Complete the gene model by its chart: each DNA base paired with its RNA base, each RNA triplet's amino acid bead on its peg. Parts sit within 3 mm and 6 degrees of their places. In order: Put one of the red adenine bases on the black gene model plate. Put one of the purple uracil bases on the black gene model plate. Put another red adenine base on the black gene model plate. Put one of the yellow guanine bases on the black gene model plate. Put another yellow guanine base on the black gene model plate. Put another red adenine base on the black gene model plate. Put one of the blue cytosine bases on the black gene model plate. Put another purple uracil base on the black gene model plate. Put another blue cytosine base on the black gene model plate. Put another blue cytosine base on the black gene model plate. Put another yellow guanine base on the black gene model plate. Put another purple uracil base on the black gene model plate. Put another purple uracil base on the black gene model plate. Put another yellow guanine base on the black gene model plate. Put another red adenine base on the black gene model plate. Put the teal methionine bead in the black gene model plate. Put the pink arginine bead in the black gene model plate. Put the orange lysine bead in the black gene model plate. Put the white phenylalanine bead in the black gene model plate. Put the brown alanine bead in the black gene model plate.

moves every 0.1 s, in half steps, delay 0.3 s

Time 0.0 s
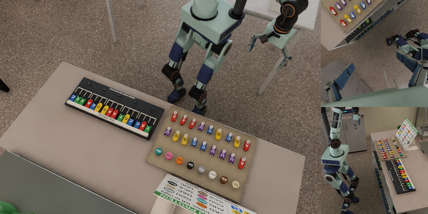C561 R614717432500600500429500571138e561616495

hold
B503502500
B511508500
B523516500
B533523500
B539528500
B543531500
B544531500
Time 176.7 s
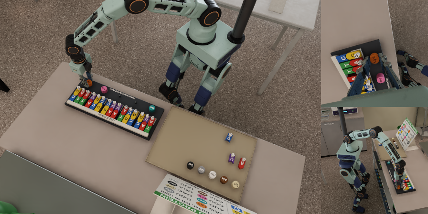C561 R405784446500600500541500591031e475662458

hold
hold
R500502500499500498513
hold
R500502500
hold
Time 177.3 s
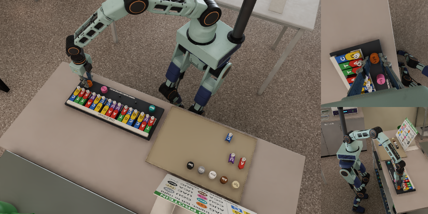C561 R405784446500600500541500591033e475663458

R500492500
R500478500
R510466493
R526462480
R546468461
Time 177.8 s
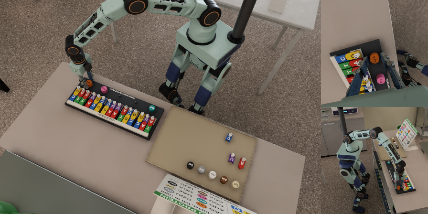C561 R405781446500600500541500591044e475662459

R568480445
R581490435500500500500
R586496431
R587500430
R587500430
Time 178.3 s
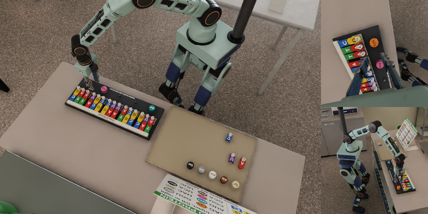C561 R419776434500600500541500591044e485650453

R586500431
R587500428
R587500430
R586500431
R586500431
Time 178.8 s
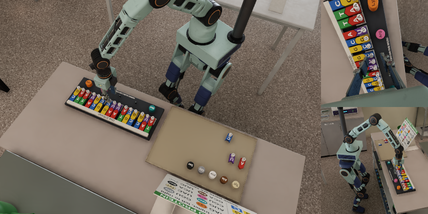C561 R443776416500600500541500591044e498642442

R586500431
R586500431
R586500432
R584500431
R586500431
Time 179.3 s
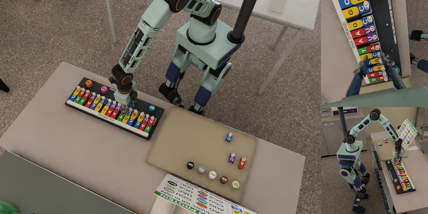C561 R467776397500600500541500591044e513639433

R586500431
R586500431500500500500
R584500431e545508474
R586500431
R586500431
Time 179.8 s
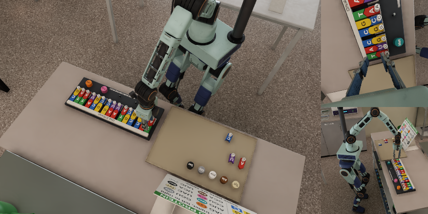C561 R491775378500600500541500591044e527640424

R587500430
R586500431
R586500431
R587502430
R586500431
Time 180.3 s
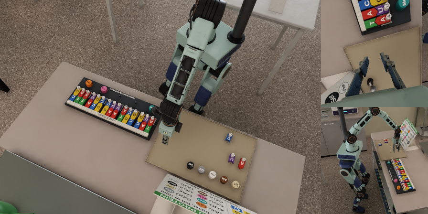C561 R518775358500600501541500591044e541644417

R586500431
R584500431
R584502431
R587502430
R585502433
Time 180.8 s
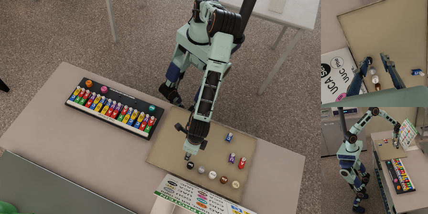C561 R539775341500600501541499591044e554653409

R572506441
R556512454
R532522473
R512522488
R503518497
